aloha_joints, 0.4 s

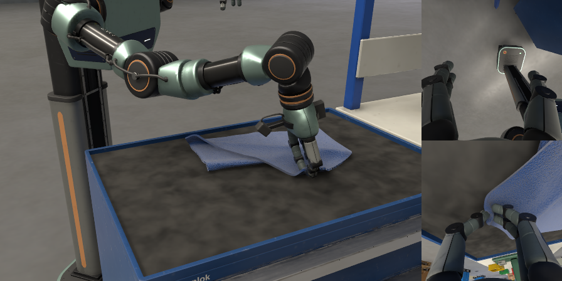R joints 64 17 43 -156 100 50, 704 -352 980, 19 24 -95, -52 85 11, 4, tips 0 -12 146, 12 8 146, -12 10 147. L joints 19 144 128 -34 78 -69, 313 327 1220, 0 0 -100, 0 -100 0, 126, tips 0 75 145, 12 -74 147, -12 -74 147. Torso joints 692. Camera 785 -1105 1350, -33 86 -39, 94 35 -1
[0.334, 2.520, 2.227, -0.598, 1.359, -1.199, 1.00, 0.000, 0.075, 0.145, 0.012, -0.074, 0.147, -0.012, -0.074, 0.147, 1.116, 0.304, 0.756, -2.721, 1.745, 0.875, 0.03, 0.000, -0.012, 0.146, 0.012, 0.008, 0.146, -0.012, 0.010, 0.147, 0.692]

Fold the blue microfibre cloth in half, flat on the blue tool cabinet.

[0.329, 2.526, 2.225, -0.594, 1.356, -1.203, 1.00, 0.000, 0.075, 0.145, 0.012, -0.074, 0.147, -0.012, -0.074, 0.147, 1.125, 0.301, 0.745, -2.723, 1.750, 0.877, 0.00, 0.000, -0.007, 0.145, 0.012, 0.005, 0.146, -0.012, 0.001, 0.147, 0.691]
